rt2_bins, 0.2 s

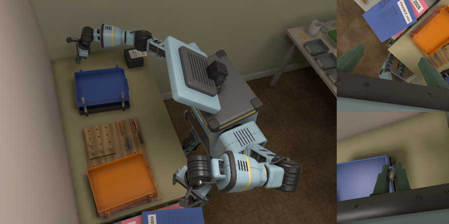R 514 -705 210, 40 -5 -91, -15 -99 -1, 14. L 358 371 568, 1 -1 -100, 45 -89 1, 110. Base. Camera 649 627 1611, -29 -47 -83, -91 42 8

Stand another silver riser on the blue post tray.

0 127 124 117 128 128 128 255 128 128 128 128 128 128 0 128 128 128
